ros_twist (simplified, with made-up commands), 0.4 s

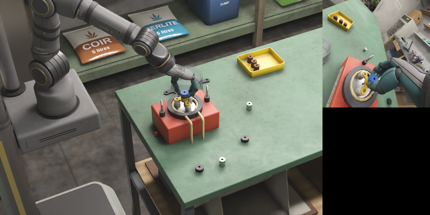R 403 -288 133, 0 0 -100, 84 -54 0, 16, tips 13 25 104, 21 53 105, 5 53 105. Base. Camera -145 -1448 1173, 28 70 -65, 91 -41 -5

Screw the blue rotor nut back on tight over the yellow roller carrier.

twist: {linear: {x: 0.001, y: 0.000, z: 0.001}, angular: {x: 0.00, y: 0.00, z: -0.63}}
gripper: {position: 0.001}
thumb: {thumb_x: 0.000, thumb_y: 0.000, thumb_z: 0.000}
index: {index_x: 0.000, index_y: 0.000, index_z: 0.000}
middle: {middle_x: 0.000, middle_y: 0.000, middle_z: 0.000}
cmd_vel: {linear: {x: 0.000, y: 0.000}, angular: {z: 0.000}}
